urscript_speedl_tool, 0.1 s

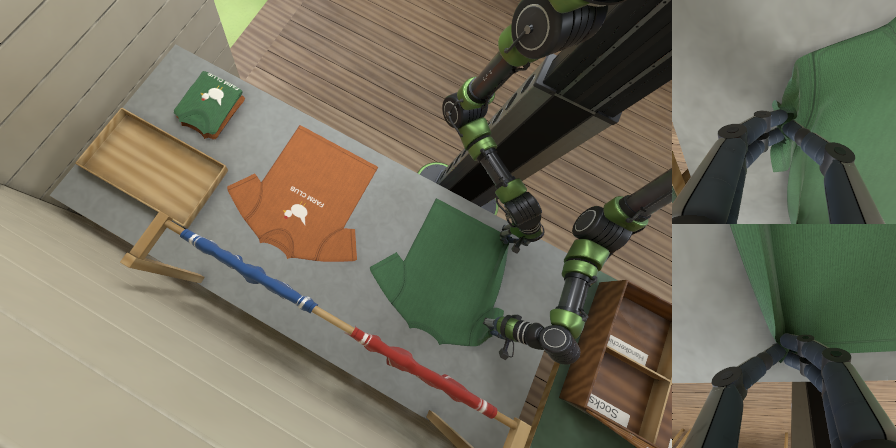R 651 1123 233, 7 100 -4, -87 8 49, 0, tips 0 -7 145, 12 5 147, -12 6 146. L 549 1093 -59, 7 100 -4, -87 8 49, 0, tips 0 7 146, 12 -5 147, -12 -6 147. Base. Camera 1157, 5 97 24, 100 -5 0

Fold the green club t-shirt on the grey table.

speedl(in_tool([-0.005, 0.016, -0.031, 0.18, -0.03, 0.01]), a=5) # right
rq_move(254) # right
set_thumb([0.000, 0.000, 0.000]) # right
set_index([0.000, 0.000, 0.000]) # right
set_middle([0.000, 0.000, 0.000]) # right
speedl(in_tool([-0.001, 0.058, -0.050, 0.10, 0.01, -0.01]), a=5) # left
rq_move(255) # left
set_thumb([0.000, 0.000, 0.000]) # left
set_index([0.000, 0.000, 0.000]) # left
set_middle([0.000, 0.000, 0.000]) # left
set_base([0.000, 0.000, 0.00])
